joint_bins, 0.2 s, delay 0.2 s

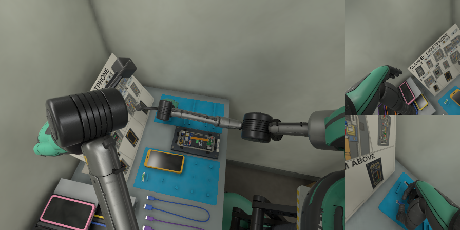R joints 41 14 -19 64 -14 -94 83, 588 -327 855, 0 0 -100, 24 -97 0, 4, tips 18 33 106, 18 61 108, 7 43 74, -10 40 66, -21 39 60. L joints 90 9 -46 70 39 -103 39, 603 40 1253, 0 0 -100, -100 0 0, 96, tips 15 12 123, 21 -106 124, 4 -106 125, -13 -107 122, -28 -104 102. Torso joints 323. Base. Camera 377 127 1617, 20 -51 -84, -94 -35 -1

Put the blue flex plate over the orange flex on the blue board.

128 128 128 128 128 128 128 0 128 128 128 129 126 128 128 128 128 128 128 128 128 128 128 128 128 128 128 128 128 128 255 128 128 128 128 128 128 128 128 128 128 128 128 128 128 128 128 128 128 128
